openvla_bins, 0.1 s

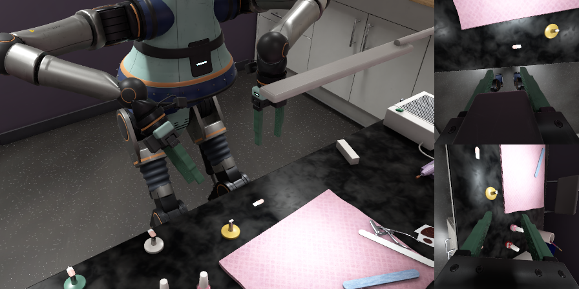R -52 74 948, 57 80 18, 38 -7 -92, 57. L 126 -22 1051, 3 83 56, -82 34 -47, 52. Camera 793, 1 -80 -60

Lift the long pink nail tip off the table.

133 134 133 138 151 124 167 127 139 131 128 128 128 148
